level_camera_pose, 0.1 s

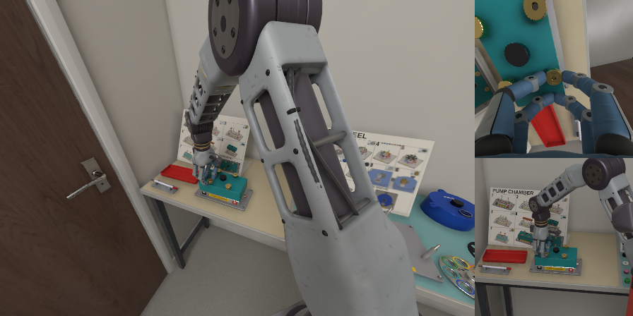R -129 441 524, 0 100 1, -56 0 -83, 19, tips 18 -17 146, 18 18 146, -18 6 142, -18 -6 143. Base. Head -18 33. Camera 541, 0 54 84, 100 0 0
R468610381500600501444500417019t500500500i500500500m500500500r500500500 B500500500 E500500

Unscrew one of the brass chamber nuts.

R467610379500600501489501401004t501514495i500480492m500490496r500511495 E501500
